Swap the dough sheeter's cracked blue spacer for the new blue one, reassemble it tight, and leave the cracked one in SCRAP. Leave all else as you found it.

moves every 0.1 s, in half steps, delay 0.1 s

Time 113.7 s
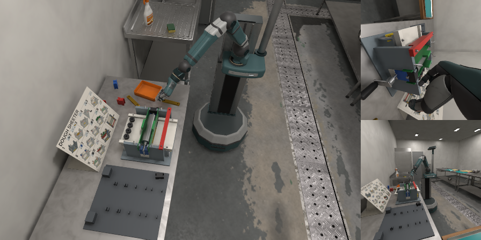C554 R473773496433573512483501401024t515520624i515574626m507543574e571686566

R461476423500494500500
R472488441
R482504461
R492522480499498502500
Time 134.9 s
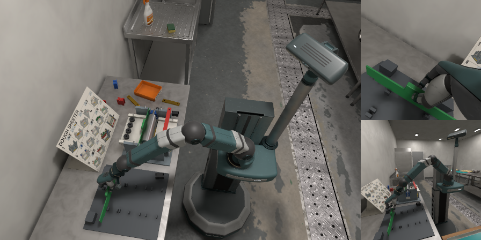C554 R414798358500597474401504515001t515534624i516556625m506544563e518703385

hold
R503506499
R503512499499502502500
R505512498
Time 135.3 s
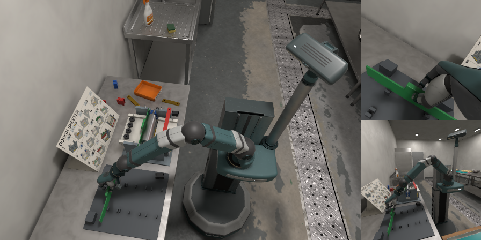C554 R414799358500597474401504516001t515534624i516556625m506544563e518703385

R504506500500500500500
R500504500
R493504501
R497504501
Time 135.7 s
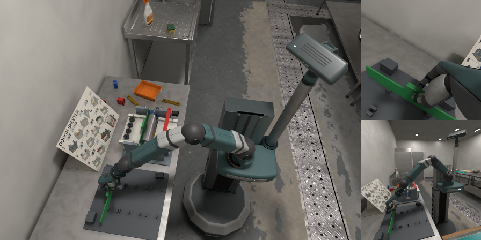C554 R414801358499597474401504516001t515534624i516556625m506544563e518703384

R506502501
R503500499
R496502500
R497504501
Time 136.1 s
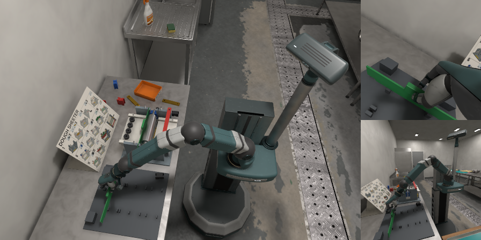C554 R414801358499597474401504516001t515534624i516556625m506544563e517704384

R504504500
R504504500
R500504500
R497504501
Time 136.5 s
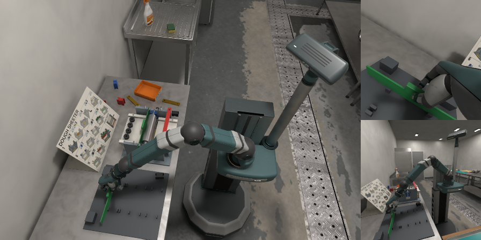C554 R414802358499597474401504516001t515534624i516556625m506544563e517704384

hold
hold
hold
R501506498i502491497m500501500
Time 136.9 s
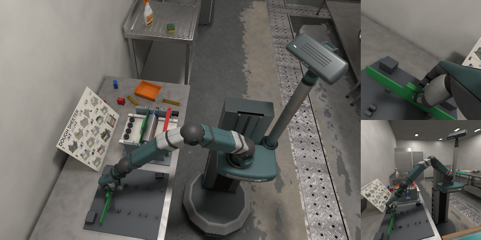C554 R414803358499597474401504516001t515534624i516556625m506544563e517705384

R501514498
R501516498
R498514499
R500508500
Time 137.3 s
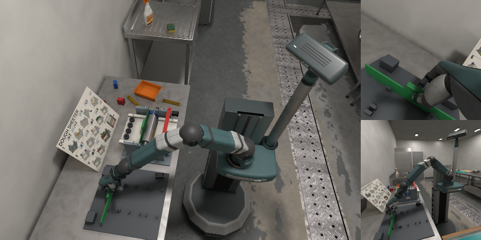C554 R414805358499597474401504516002t515534624i517557625m507545563e516706384

hold
hold
hold
R500500500t500508498i500493498
Rt500503499i500497499
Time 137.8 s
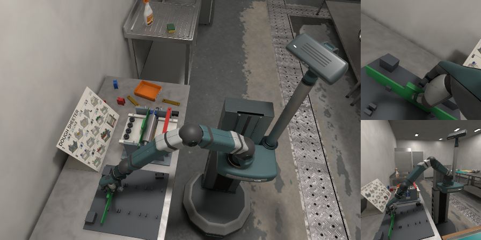C554 R414806358499597474401504516002t515534624i517557625m507545563e516706384

Rt500499500i500501500
Rt500496500i500503500
Rt500495500i500505500
Rt500490500i499511500m500498503
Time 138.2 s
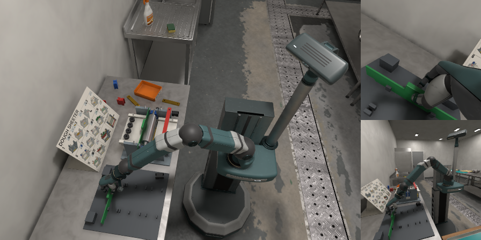C554 R414806358499597474401504516005t515532624i517559625m507545563e516706384

Rt500494500i499509500m500499504
Rm500499508
Ri499502500m500499507
Rm500500506
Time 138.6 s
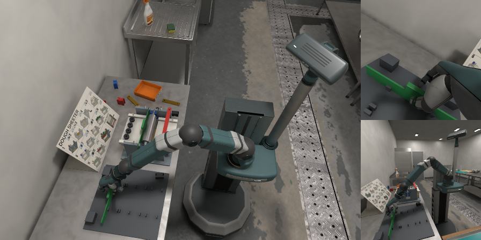C554 R414806358499597474401504516016t515525624i516568625m507544567e516706384

R500496500t500500501m500500502
R500478500m500500502
R504456500m500500502
R512430499499500502500
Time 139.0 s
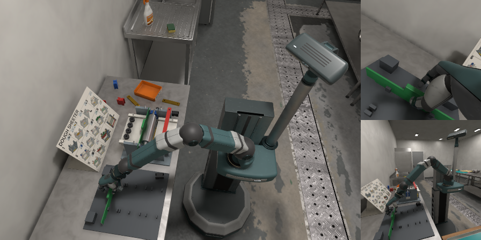C554 R414803358499597474401504516016t515525625i515569625m507543573e516705384

R519414499
R530406498499500502500
R544410498499500502500
R556416498499498502500
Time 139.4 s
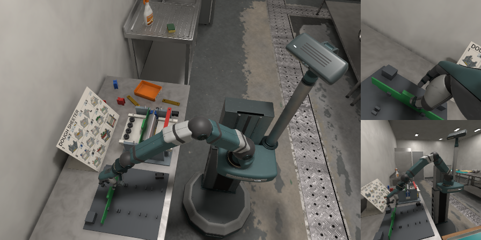C554 R419786358498596473401502516016t515525625i515569625m507543574e524696385

R563424497499498502500
R568434495499498502500
R570444496499496502500
R558458497
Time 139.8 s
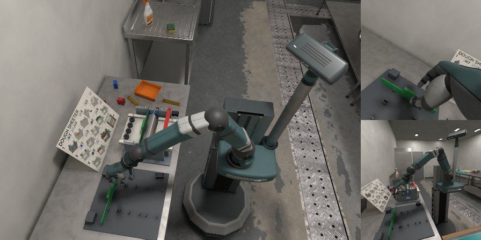C554 R432770357496596472401500515016t515525625i515569625m507543574e539683388

R540470496500498500500
R520486497
R506494497500500500500
R501500498
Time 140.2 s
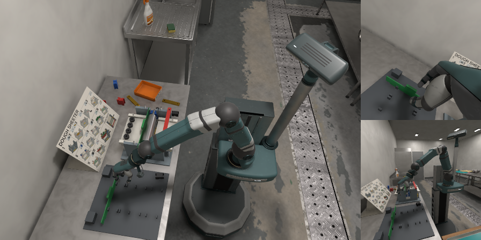C554 R440765357496596472401499513016t515525625i515569625m507543574e549678389

hold
hold
B495500500
B485500500
B474500500
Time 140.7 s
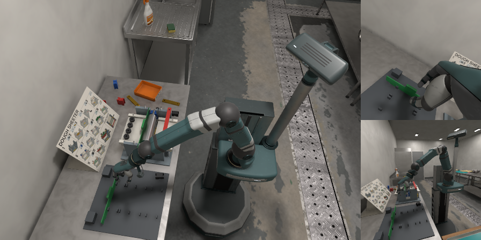C554 R440765357496596472401499513016t515525625i515569625m507543574e549678389

B464500500
B455500500
B447500500
B440500500
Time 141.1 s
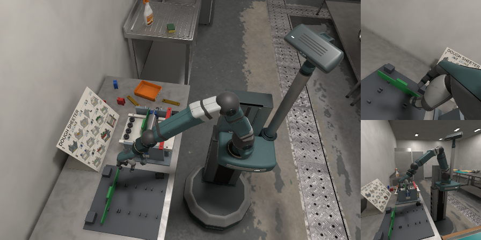C554 R442765374496596472401499513016t515525625i515569625m507543574e551678403

B435500500
B432500500
B430500500
B431500500
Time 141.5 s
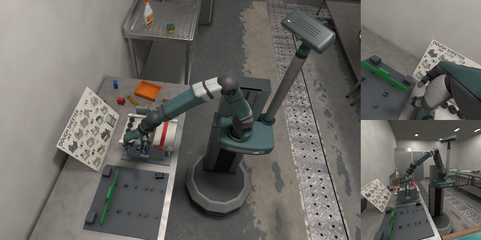C554 R445765398496596472401499513016t515525625i515569625m507543574e554678430

B433500500
B436500500
B440500500
B448500500
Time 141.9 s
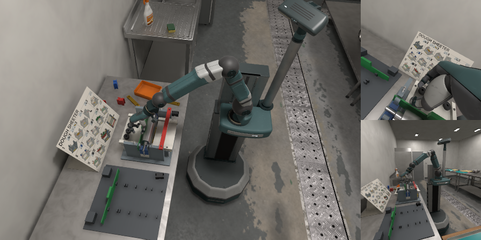C554 R449765426496596472401499513016t515525625i515569625m507543574e558678458

B456500500
B465500500
B475500500
B486500500
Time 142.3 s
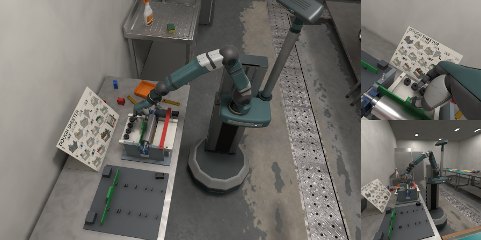C554 R452765446496596472401499513016t515525625i515569625m507543574e561678477

hold
hold
hold
hold
